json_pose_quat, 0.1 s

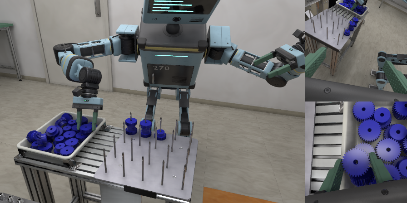R 615 -324 61, 50 1 -87, 4 -100 1, 49. L 491 356 307, 6 -87 -50, -99 -12 8, 110. Base. Camera 1338 -5 555, -89 -7 -44, -9 100 3
{"right": {"position": [0.615, -0.324, 0.061], "rotation": [0.001, -0.966, -0.019, -0.260], "gripper": 0.049}, "left": {"position": [0.491, 0.356, 0.307], "rotation": [0.359, 0.661, -0.559, 0.350], "gripper": 0.110}, "base": [0.000, 0.000, 0.000]}

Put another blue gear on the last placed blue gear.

{"right": {"position": [0.615, -0.323, 0.074], "gripper": 0.039}}
